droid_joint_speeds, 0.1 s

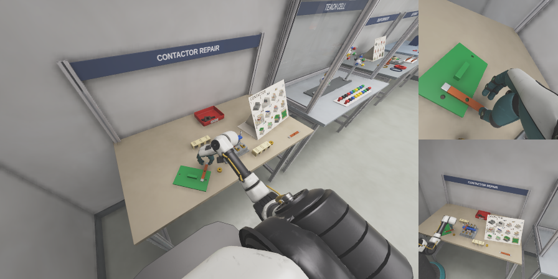R joints 8 22 104 47 -81 -37, 452 -263 59, 0 1 -100, 70 71 1, 22, tips 15 28 124, 23 66 126, 6 65 125, -10 40 66, -21 39 60. Torso joints 455. Base. Head -32 46. Camera 60 -46 709, 59 -36 -72, -52 -85 0

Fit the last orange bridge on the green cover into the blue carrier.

[-0.04, -0.12, -0.20, -0.18, 0.13, -0.10, 0.77, 0.000, 0.000, 0.000, 0.000, 0.000, 0.000, 0.000, 0.000, 0.000, 0.000, 0.000, 0.000, 0.000, 0.000, 0.000, 0.000, 0.000, 0.000, 0.00, 0.00, 0.00]
